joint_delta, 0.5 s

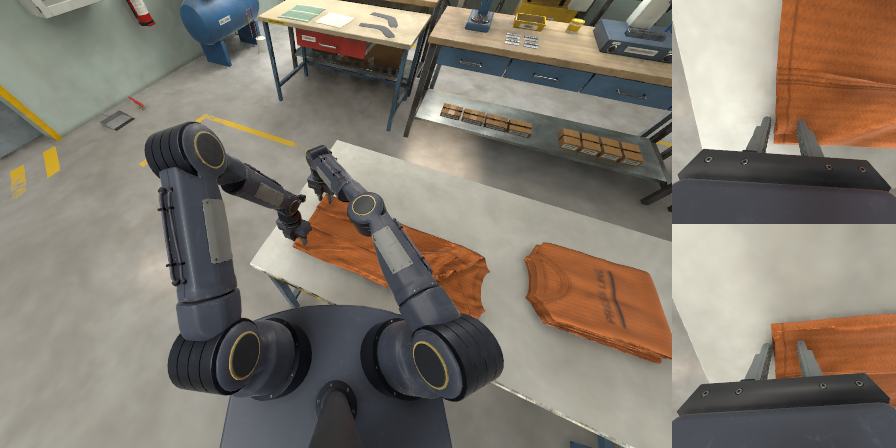R joints -17 104 51 8 -74 84 -127, 642 46 815, -3 -7 -100, -42 -91 7, 37. L joints -4 56 -2 102 -32 28 8, 449 139 815, -3 -7 -100, -42 -91 8, 37. Torso joints 581. Base. Head 0 58. Camera 43 1 1580, 53 0 -85, 0 -100 0

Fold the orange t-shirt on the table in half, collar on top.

R494508501480502500489501 L500505499497500498501500 B500500500 E499500
